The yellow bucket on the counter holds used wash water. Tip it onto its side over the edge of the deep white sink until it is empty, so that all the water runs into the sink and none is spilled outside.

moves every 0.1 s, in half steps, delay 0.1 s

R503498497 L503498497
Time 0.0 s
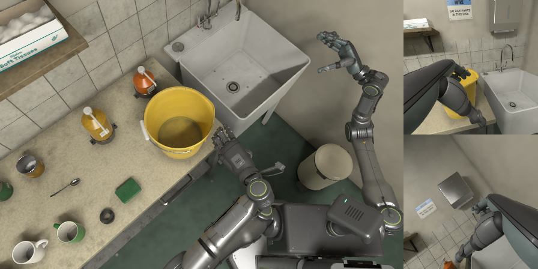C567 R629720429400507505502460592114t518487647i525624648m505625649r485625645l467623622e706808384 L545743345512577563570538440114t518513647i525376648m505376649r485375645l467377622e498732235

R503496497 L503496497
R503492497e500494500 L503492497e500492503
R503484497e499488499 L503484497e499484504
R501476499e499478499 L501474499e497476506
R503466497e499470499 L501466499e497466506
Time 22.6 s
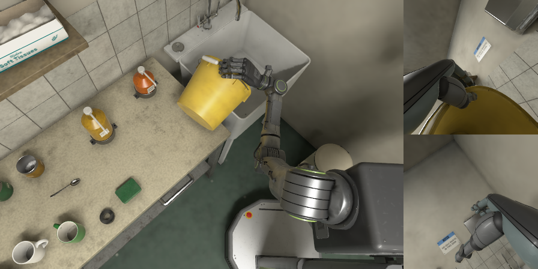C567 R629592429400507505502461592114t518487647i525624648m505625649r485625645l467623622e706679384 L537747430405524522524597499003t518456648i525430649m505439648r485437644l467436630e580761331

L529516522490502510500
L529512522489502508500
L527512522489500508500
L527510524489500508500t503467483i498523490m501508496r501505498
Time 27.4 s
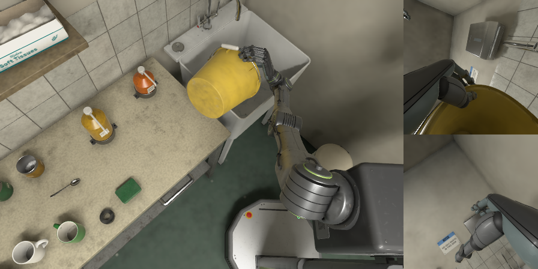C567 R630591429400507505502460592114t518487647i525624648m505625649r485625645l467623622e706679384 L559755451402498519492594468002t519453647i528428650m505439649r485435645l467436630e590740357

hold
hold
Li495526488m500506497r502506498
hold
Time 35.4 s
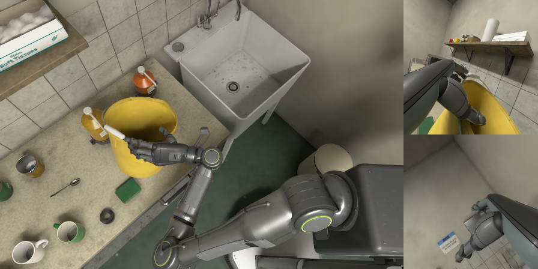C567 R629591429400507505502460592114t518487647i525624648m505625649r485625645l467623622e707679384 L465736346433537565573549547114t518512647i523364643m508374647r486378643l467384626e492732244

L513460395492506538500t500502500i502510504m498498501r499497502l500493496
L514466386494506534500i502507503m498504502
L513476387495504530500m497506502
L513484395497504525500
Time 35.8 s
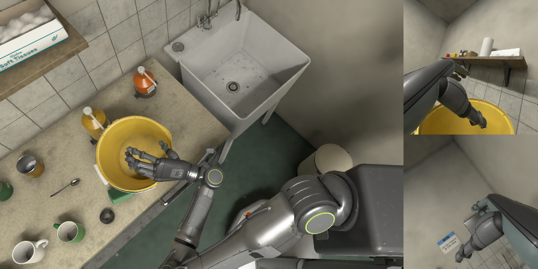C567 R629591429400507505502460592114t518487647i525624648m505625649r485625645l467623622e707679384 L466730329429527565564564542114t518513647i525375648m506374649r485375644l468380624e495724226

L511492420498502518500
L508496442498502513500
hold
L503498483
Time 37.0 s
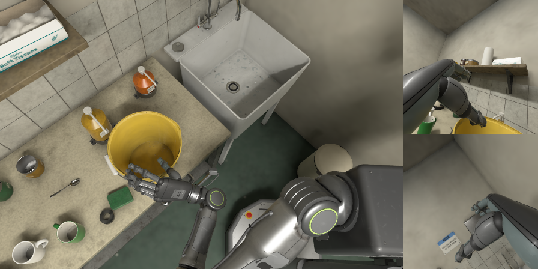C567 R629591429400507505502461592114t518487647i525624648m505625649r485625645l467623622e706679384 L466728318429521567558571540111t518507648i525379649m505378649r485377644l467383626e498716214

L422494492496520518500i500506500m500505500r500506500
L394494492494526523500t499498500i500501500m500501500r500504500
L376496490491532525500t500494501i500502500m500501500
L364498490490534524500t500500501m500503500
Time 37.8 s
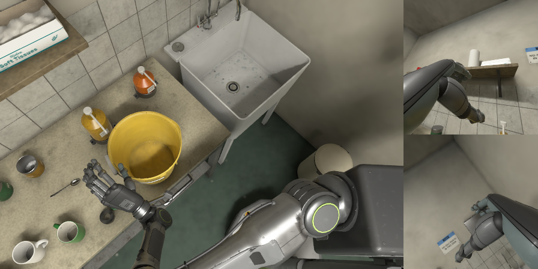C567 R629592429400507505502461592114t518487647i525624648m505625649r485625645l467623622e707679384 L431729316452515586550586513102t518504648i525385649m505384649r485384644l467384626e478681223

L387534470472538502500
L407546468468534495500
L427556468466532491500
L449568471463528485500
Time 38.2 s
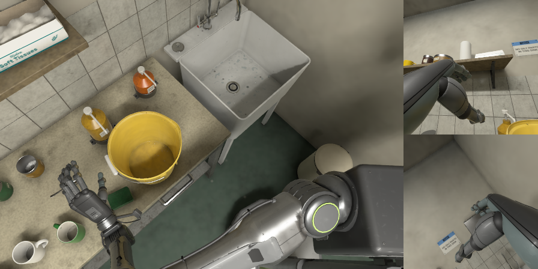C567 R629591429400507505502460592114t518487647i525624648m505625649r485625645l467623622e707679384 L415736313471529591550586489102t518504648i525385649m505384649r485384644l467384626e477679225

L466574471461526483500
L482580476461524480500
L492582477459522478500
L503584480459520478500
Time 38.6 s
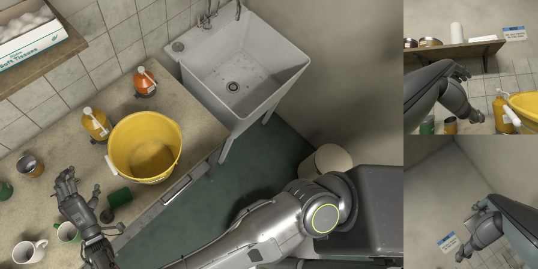C567 R629591429400507505502461592114t518487647i525624648m505625649r485625645l467623622e707679384 L412750309489549587555576465102t518504648i525385649m505384649r485384644l467384626e477683226

L510584482458520477500
L517582483458518477500
L521580485456518478500
L526578486456518481500
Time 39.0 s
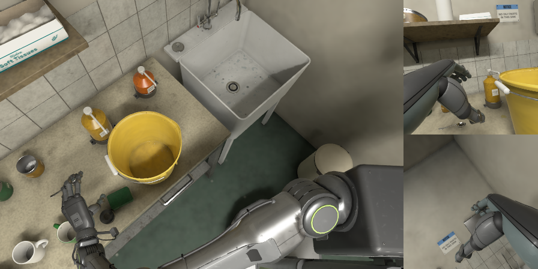C567 R629592429400507505502461592114t518487647i525624648m505625649r485625645l467623622e707679384 L414762307503565576558560446102t518504648i525385649m505384649r485384644l467384626e477685226

L530574490456518481500
L531570492455518482500
L534566495454518484500
L534562495453518487500
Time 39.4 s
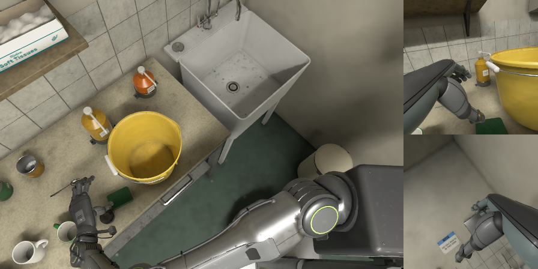C567 R629591429400507505502461592114t518487647i525624648m505625649r485625645l467623622e707679384 L419776305518580558557539428102t518504648i525385649m505384649r485384644l467384626e476686229

L534556498453516490500
L528544498458514494500
L523532497463512497500
L516518499473510498500
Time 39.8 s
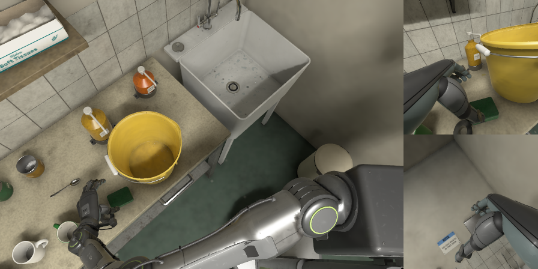C567 R629592429400507505502461592114t518487647i525624648m505625649r485625645l467623622e707679384 L424786304527590535553517417102t518504648i525385649m505384649r485384644l467384626e474685232

L511510500483508500500
hold
hold
hold
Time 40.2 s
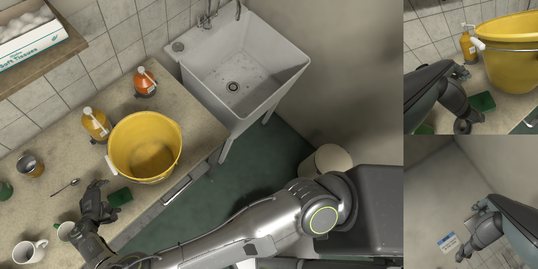C567 R629592429400507505502461592114t518487647i525624648m505625649r485625645l467623622e707679384 L426788303529592525549508413102t518504648i525385649m505384649r485384644l467384626e473684235

hold
hold
hold
hold
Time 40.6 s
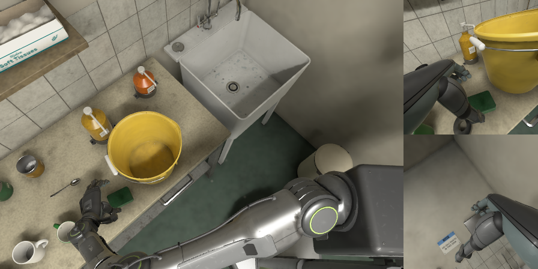C567 R629591429400507505502460592114t518487647i525624648m505625649r485625645l467623622e707679384 L426788303529592525549508413102t518504648i525385649m505384649r485384644l467384626e473684235

L504498499
hold
hold
L504504499t500496500i500503500m500504500r500504500l500501500
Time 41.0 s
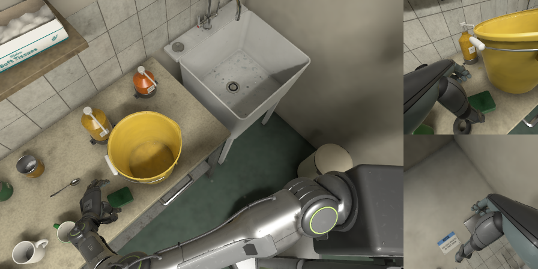C567 R629591429400507505502461592114t518487647i525624648m505625649r485625645l467623622e707679384 L426788303529592525549508413102t518504648i525385649m505384649r485384644l467384626e473684235

L504514499t500495500i500505500m500505500r500506500l500504502
L507534499t500495500m500505500r500506500l500506503
L510550502t500495500i500504500m500505500r500505500
L513564504500498500500t500499500i500499500m500501500l500501501
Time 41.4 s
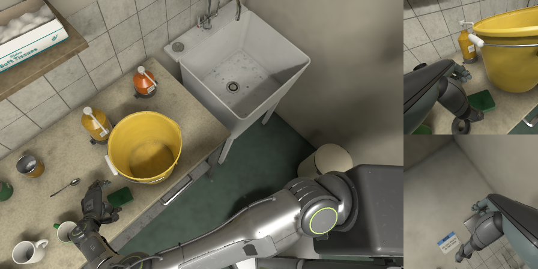C567 R629592429400507505502461592114t518487647i525624648m505625649r485625645l467623622e707679384 L427793304529592525549508413090t518498648i525390649m505390649r485391644l467389628e474689235

L513568507t500490500i500505500m500503500r500502500l500501500
L513566507499498501500t500499500i500501500m500501500
L513562507t500497500
L513552507t500503500i500501500m500501500
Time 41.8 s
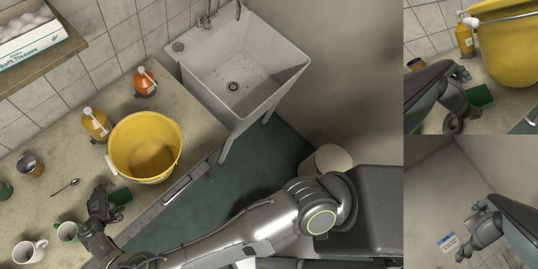C567 R629591429400507505502461592114t518487647i525624648m505625649r485625645l467623622e707679384 L428803305529592525550508414084t518494648i525392649m505392649r485392644l468394630e477701236

L511542506t500501500
L508530503
L507518501l499496499
L504510499
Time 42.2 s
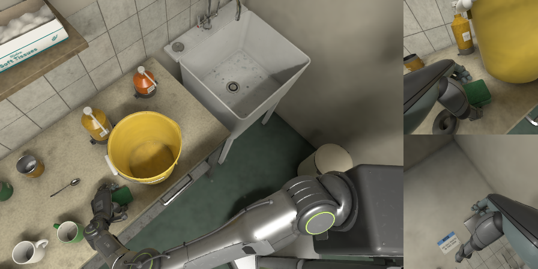C567 R629592429400507505502461592114t518487647i525624648m505625649r485625645l467623622e707679384 L429809306529592525550508414084t518495648i525393649m505393649r485392644l468395630e479707237

hold
hold
hold
Lt500499500i500501500m500502500r500502500l500502501
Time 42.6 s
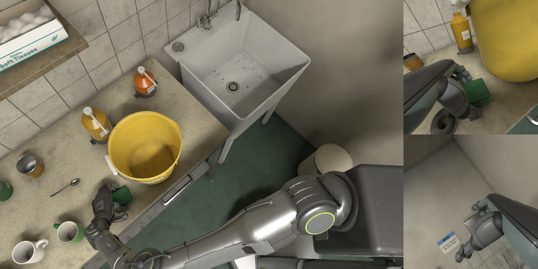C567 R629591429400507505502460592114t518487647i525624648m505625649r485625645l467623622e707679384 L430810306528593525550508414084t518495648i525394649m505393649r485392644l467391629e479708238

Lt500495500i500504500m500505500r500505500l500505501
Li500504500m500505500r500506500
Lt500496500i500504500m500505500r500505500l500505500
Lt500496500i500504500m500505500r500505500l500504500
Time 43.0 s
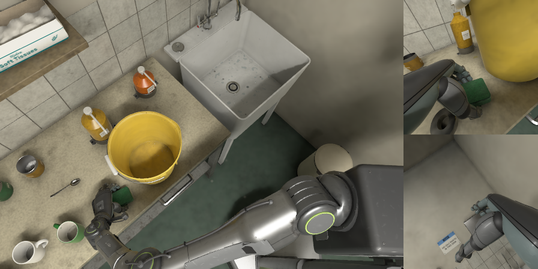C567 R629591429400507505502461592114t518487647i525624648m505625649r485625645l467623622e707679384 L430810306528593525550508414075t518491648i525397649m505398649r485398644l467396630e479708238

Lt500496500i500504500m500505500r500505500l500504500
Lt500496500i500505500m500505500r500505500l500504500
Lt500496500i500505500m500505500r500505500l500504500
Lt500496500i500505500m500505500r500505500l500504500
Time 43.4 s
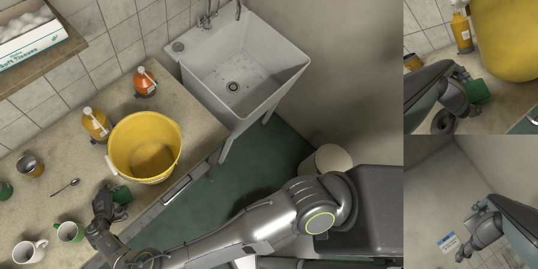C567 R629591429400507505502461592114t518487647i525624648m505625649r485625645l467623622e707679384 L430810306528593525550508414065t518486648i525403649m505404649r485404644l468402630e479708238

Lt500496500i500505500m500505500r500505500l500504500
Lt500496500i500505500m500505500r500505500l500504500
Lt499495500i500505500m500505500r500505500l500504500
Li500505500m500505500r500505500l500504500
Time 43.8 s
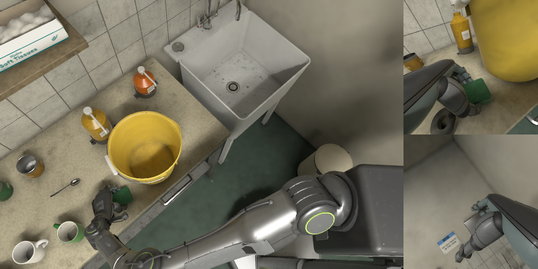C567 R629591429400507505502461592114t518487647i525624648m505625649r485625645l467623622e707679384 L430810306528593525550508414057t518484648i525409649m505410649r485410645l468408630e479708238

Lt499495500i500506500m500505500r500505500l500504500
Lt500494500i500506500m500506500r500505500l500504500
Lt500499500i500506500m500506500r500505500l500504500
Li500507500m500506500r500505500l500504500
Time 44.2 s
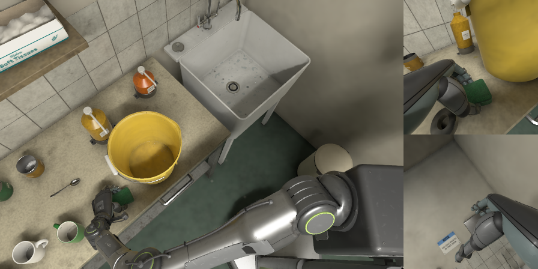C567 R629591429400507505502461592114t518487647i525624648m505625649r485625645l467623622e707679384 L430810306528593525550508414052t518484649i525413650m505414650r485414645l468412630e479708238

Li500507499m500507499r500505500l500505500
Li500508499m500507499r500506500l500505500
Li500507499m500507499r500506500l500505500
Lm500506500r500506500l500505500
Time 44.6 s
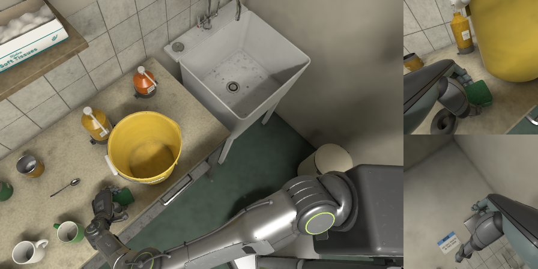C567 R629591429400507505502461592114t518487647i525624648m505625649r485625645l467623622e707679384 L430810306528593525550508414049t518488648i525420649m505421649r485420645l468419630e479708238

Li500506500m500506500r500506499l500505500
Lm500506500r500507499l500505500
Li500506500m500507499r500507499l500505500
Li500508500m500508499l500505500
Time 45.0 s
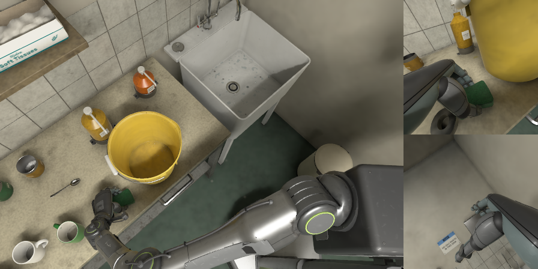C567 R629591429400507505502461592114t518487647i525624648m505625649r485625645l467623622e707679384 L430810306528593525550508414047t519489649i525423650m505425650r485425645l468425630e479708238

Li500508499m500508499r501506500l500505500
Li500510499m500508499r501506500l500505500
Li500510499m500508499r500506500l500505500
Li500504499m500508499r500507499l500506500
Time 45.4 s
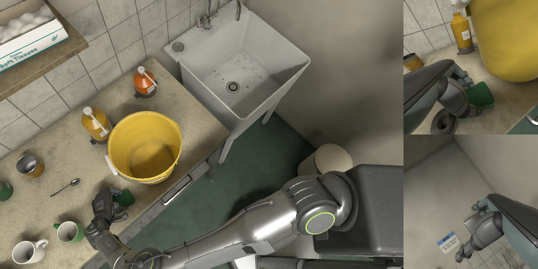C567 R629591429400507505502461592114t518487647i525624648m505625649r485625645l467623622e707679384 L430810306528593525550508414042t519491649i525430651m504432651r485431646l467432630e479708238

Lm501508498r500507499l500506500
Lt499491499i500503498m501504498r500507499l500506500
Lt499486499i500509498m501504498r500508499
Lt499481499i500511498m500504498l500503499
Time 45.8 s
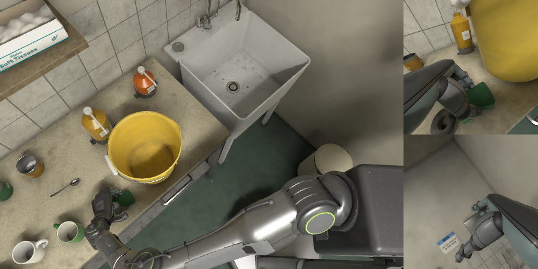C567 R629591429400507505502461592114t518487647i525624648m505625649r485625645l467623622e707679384 L430810306528593525550508414039t519490648i525432650m505435650r484437646l467438631e479708238

Lt499478498i499512497m500506497r501506499
Lt499478498i499511497m500507498
Lt499479498i499511497m500507498
Lm501507498
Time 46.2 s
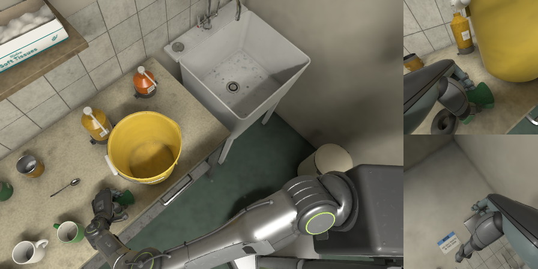C567 R629592429400507505502461592114t518487647i525624648m505625649r485625645l467623622e707679384 L429810306528593525549508413028t520483648i525437650m504438650r485439646l467440630e479708238

Lt498480498i499511497m501508498
Li499511496
Lt498480497i499511496
Lt498479497
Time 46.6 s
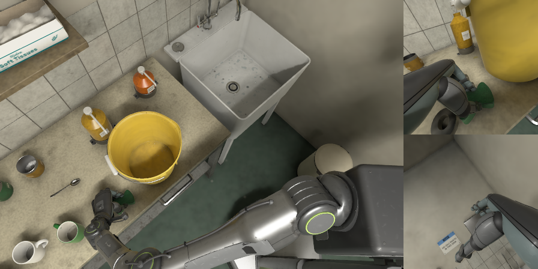C567 R629592429400507505502461592114t518487647i525624648m505625649r485625645l467623622e707679384 L430810306528593525550508414023t520482649i525440649m505441650r485440646l467440630e479708238

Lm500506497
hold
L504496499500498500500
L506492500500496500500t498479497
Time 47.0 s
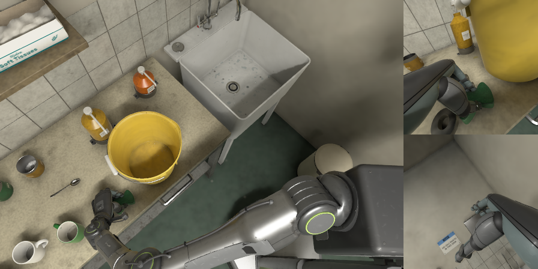C567 R629591429400507505502461592114t518487647i525624648m505625649r485625645l467623622e707679384 L430810306528593525550508414022t520481649i525440649m504441650r485440646l467440630e479708238

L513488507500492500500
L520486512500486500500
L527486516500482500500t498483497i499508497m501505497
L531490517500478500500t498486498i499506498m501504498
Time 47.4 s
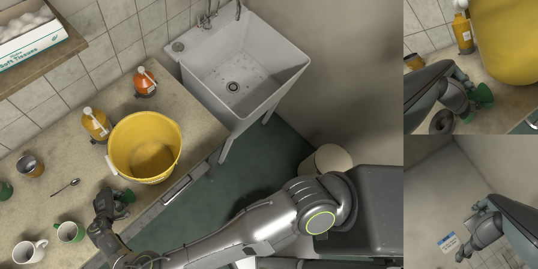C567 R629591429400507505502460592114t518487647i525624648m505625649r485625645l467623622e707679384 L431809308527593526555508417022t521480649i525440650m504441650r485440646l467440630e479704235

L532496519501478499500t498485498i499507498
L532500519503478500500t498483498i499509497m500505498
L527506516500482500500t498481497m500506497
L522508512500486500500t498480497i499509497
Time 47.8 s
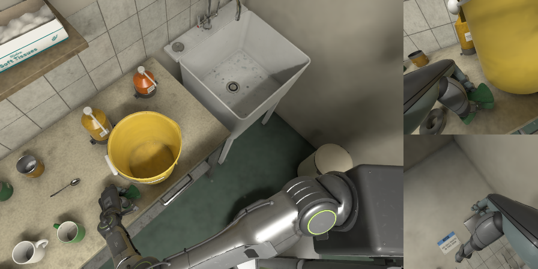C567 R629591429400507505502460592114t518487647i525624648m505625649r485625645l467623622e707679384 L435808311524592529563508423023t520481649i525441649m504440651r485440646l467440630e479703232

L515508507t499478497
L510506502t498482498i500507498
L506504500501498501500t498481497
Lt498480497i499508497
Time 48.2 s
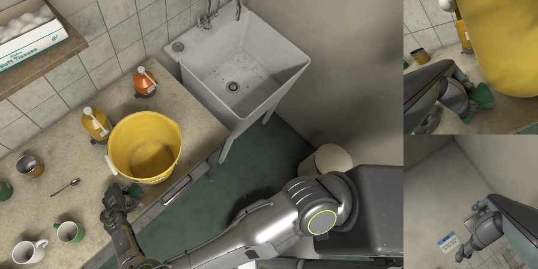C567 R629591429400507505502460592114t518487647i525624648m505625649r485625645l467623622e707679384 L437810312523593530567507426022t520481649i525441649m504440650r485440646l467440630e480703231

Lt499478496i499508497m501506497
Lt499477496i499508497
hold
hold
